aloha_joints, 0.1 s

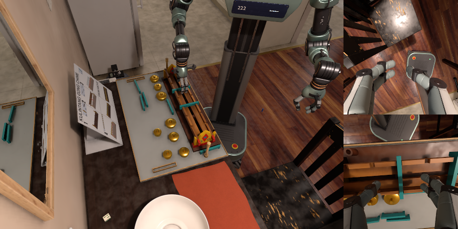R joints -43 29 123 22 -75 -13, 202 -318 868, 3 2 -100, 87 49 4, 86, tips 0 -53 146, 12 51 148, -12 51 147. L joints -12 18 124 17 -110 100, 341 300 968, 0 4 -100, 0 -100 -4, 23, tips 0 20 146, 12 -19 146, -12 -19 147. Torso joints 875. Base. Camera 1174 -163 1800, -62 -13 -77, -21 98 0
[-0.206, 0.317, 2.157, 0.291, -1.924, 1.741, 0.18, 0.000, 0.020, 0.146, 0.012, -0.019, 0.146, -0.012, -0.019, 0.147, -0.753, 0.512, 2.152, 0.385, -1.308, -0.234, 0.68, 0.000, -0.053, 0.146, 0.012, 0.051, 0.148, -0.012, 0.051, 0.147, 0.875, 0.000, 0.000, 0.000]

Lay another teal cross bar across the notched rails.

[-0.206, 0.316, 2.157, 0.290, -1.925, 1.741, 0.19, 0.000, 0.020, 0.146, 0.012, -0.019, 0.146, -0.012, -0.019, 0.146, -0.756, 0.543, 2.162, 0.406, -1.309, -0.213, 0.95, 0.000, -0.069, 0.146, 0.012, 0.069, 0.147, -0.012, 0.069, 0.146, 0.875, 0.000, 0.000, 0.001]
